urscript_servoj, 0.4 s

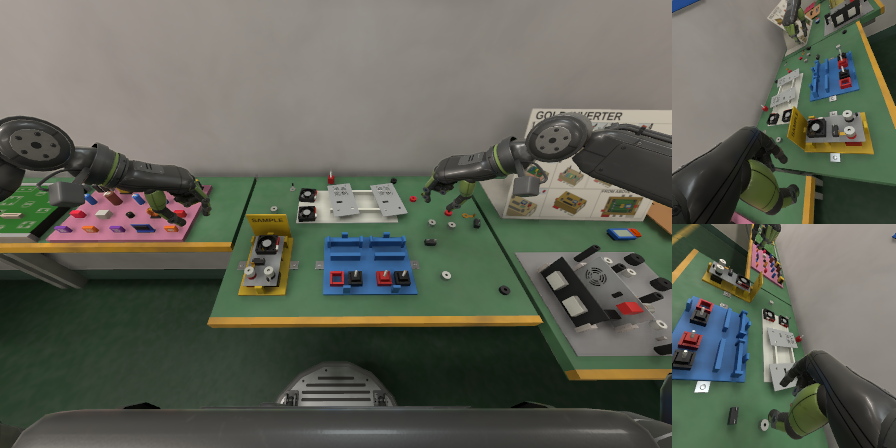R joints 107 67 -105 107 108 -51 -27, 473 -242 132, 9 -2 -100, 51 86 3, 21, tips 15 21 125, 15 72 126, 6 43 74, -10 40 66, -21 39 59. L joints 81 80 -71 112 108 -66 -25, 417 303 147, 0 0 -100, -58 82 0, 19, tips 15 -23 124, 15 -71 126, 7 -44 74, -10 -40 66, -21 -39 60. Torso joints 340. Base. Head 0 50. Camera 98 0 500, 64 0 -77, 0 -100 0
servoj([1.8688, 1.1781, -1.8358, 1.8717, 1.8875, -0.8953, -0.4651]) # right
rq_move(198) # right
set_thumb([0.015, 0.021, 0.125]) # right
set_index([0.015, 0.072, 0.126]) # right
set_middle([0.006, 0.043, 0.074]) # right
set_ring([-0.010, 0.040, 0.066]) # right
set_little([-0.021, 0.039, 0.059]) # right
servoj([1.4180, 1.4035, -1.2356, 1.9484, 1.8810, -1.1594, -0.4399]) # left
rq_move(203) # left
set_thumb([0.015, -0.023, 0.124]) # left
set_index([0.015, -0.071, 0.126]) # left
set_middle([0.007, -0.044, 0.074]) # left
set_ring([-0.010, -0.040, 0.066]) # left
set_little([-0.021, -0.039, 0.060]) # left
set_torso([0.340])
set_base([0.000, 0.000, 0.0000])
set_head([-0.0015, 0.8724])

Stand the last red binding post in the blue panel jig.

servoj([1.8027, 0.8669, -1.8605, 1.6918, 1.7935, -0.7153, -0.4681]) # right
set_thumb([0.015, 0.022, 0.125]) # right
set_index([0.015, 0.072, 0.125]) # right
set_middle([0.006, 0.044, 0.074]) # right
set_ring([-0.010, 0.041, 0.065]) # right
servoj([1.4203, 1.4036, -1.2339, 1.9484, 1.8830, -1.1623, -0.4390]) # left
set_thumb([0.015, -0.022, 0.125]) # left
set_little([-0.022, -0.039, 0.059]) # left
set_torso([0.339])
set_base([0.000, 0.000, 0.0002])
